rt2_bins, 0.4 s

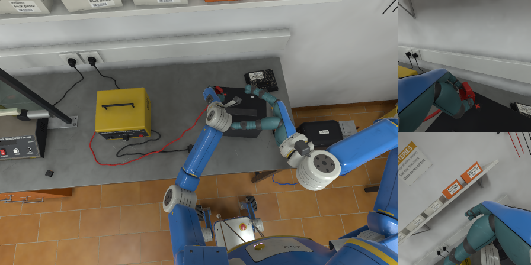R 488 48 574, 49 85 -18, 85 -52 -13, 96, tips 15 -12 123, 21 106 124, 4 106 125. L 721 33 204, 41 -51 -75, -79 -61 -2, 9, tips 18 -37 121, 15 -76 124, 6 -45 63. Base. Camera 262 197 1116, 31 -5 -95, -16 -99 0

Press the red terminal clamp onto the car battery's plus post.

0 128 128 128 128 128 128 0 128 128 128 128 128 128 128 128 128 128 128 134 128 128 128 255 128 128 128 128 128 128 128 128 128 128 128 128
